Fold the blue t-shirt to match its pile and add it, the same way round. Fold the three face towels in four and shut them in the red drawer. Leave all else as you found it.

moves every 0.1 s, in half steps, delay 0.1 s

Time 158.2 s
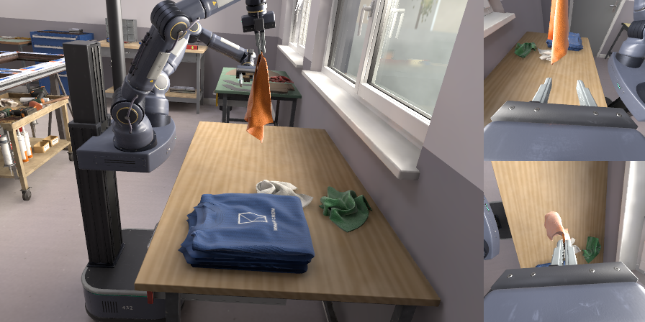C525 R519538562521596517598479499003e445515516 L511585642501542409400500499050e438531687

hold
hold
hold
hold
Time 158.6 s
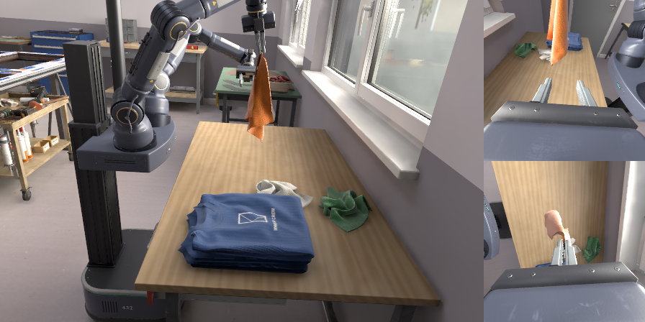C525 R519538562521596517598479499003e445515516 L511585642501542409400500499050e438531687

hold
hold
hold
hold
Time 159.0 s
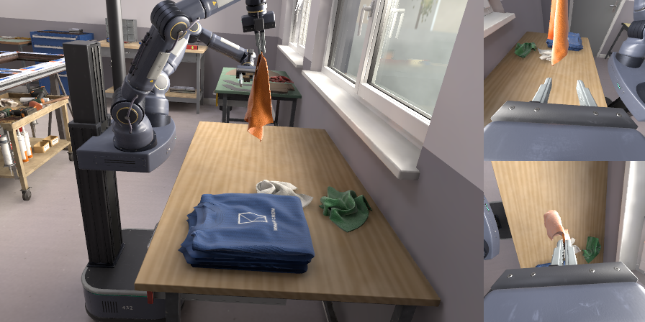C525 R519538562521596517598479499003e445515516 L511585642501542409400500499050e438531687

hold
hold
hold
hold
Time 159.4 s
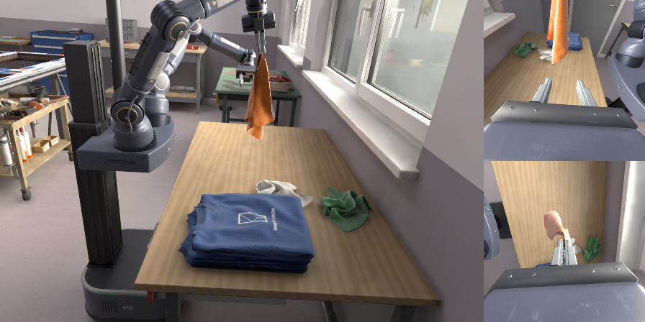C525 R519538562521596517598479499003e445515516 L511585642501542409400500499050e438531687

hold
hold
hold
hold
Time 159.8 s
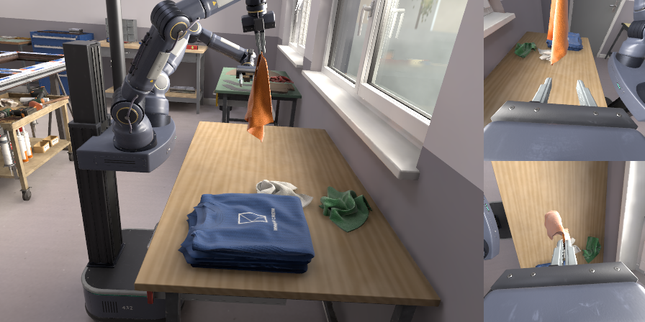C525 R519538562521596517598479499003e445515516 L511585642501542409400500499050e438531687

hold
hold
hold
hold
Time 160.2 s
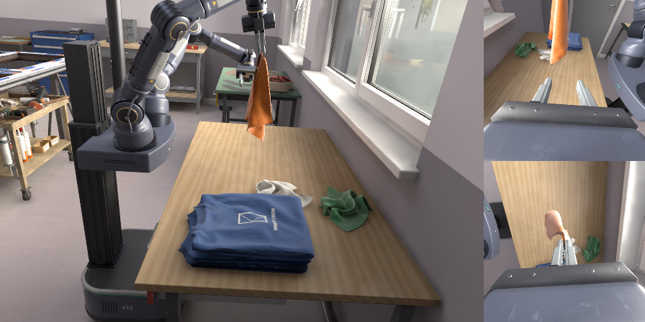C525 R519538562521596517598479499003e445515516 L511585642501542409400500499050e438531687

R502504511502506502500 L495498505504500501500
R508508526504512503500 L491500515508500501500
R513512541506520503500 L487502526510502500500
R518516550508526501500 L484502532514502499500
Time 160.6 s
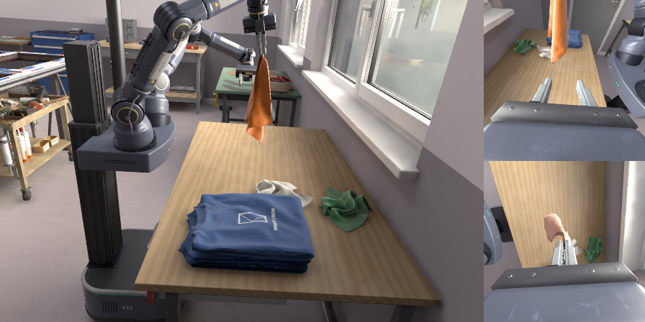C525 R520540566521596517598481492003e447516518 L510585644500546411400500500050e437531687

R521518553510530502500 L482502535516502499500
R519518552509530504500e529516530 L482502535516502501500
R518518548509528504500 L482504533514502500500
R518520546509528504500 L482504533516500501500
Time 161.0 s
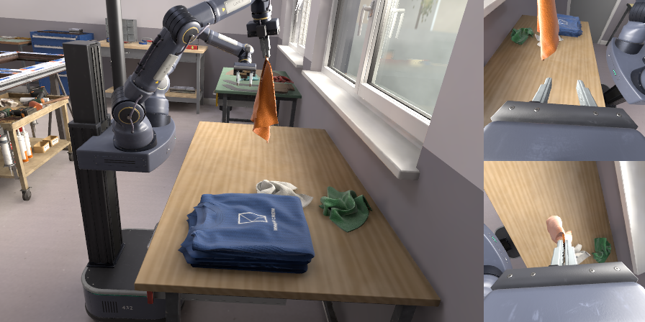C525 R526545579522596519593485468003e453519526 L506586653499556417400500501050e434528686

R519520544510530502500 L480504535516500501500
R519522542508528501500 L480504535516502499500
R519522542508520501500 L479506539516502499500
R519520540506514501500 L477508541516500501500
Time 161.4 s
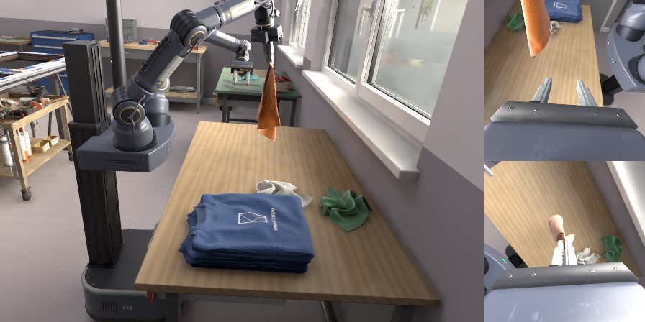C525 R530549588524595520586489450003e456521531 L503588661499565424400500502050e432526685

R519520542506510499500 L474508542516500501500
R517522540504510499500 L474508542516500499500
R518524538504510499500 L474510542516500499500
R516522533506510499500 L475510538516500501500
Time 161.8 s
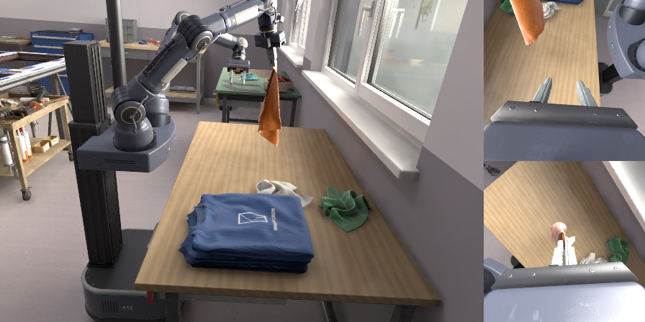C525 R535555598526594521581491442003e461525540 L497590672499575433400500502050e427523684

R512524526506510499500 L478508531516500501500
R507528518506508499500 L480508523516502501500
R501532506504506499500 L484508511512502500500
R495536495501502496500 L489506504510500500500
